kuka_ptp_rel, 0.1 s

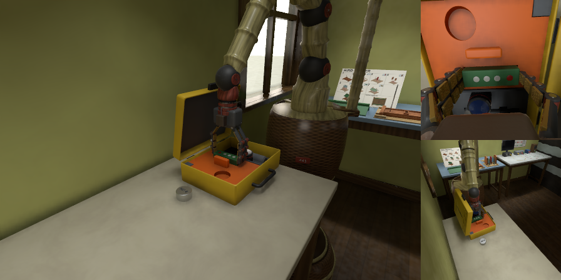R joints 33 14 35 100 0 32 -15, 452 -275 83, 0 0 -100, -33 -94 0, 109. Torso joints 267. Base. Camera 1173 -65 454, -86 -33 -38, -35 94 -2

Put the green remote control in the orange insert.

PTP_REL {A1 0.04, A2 0.23, A3 0.11, A4 -0.12, A5 0.00, A6 -0.22, A7 -0.05}
GRIP(100.0)
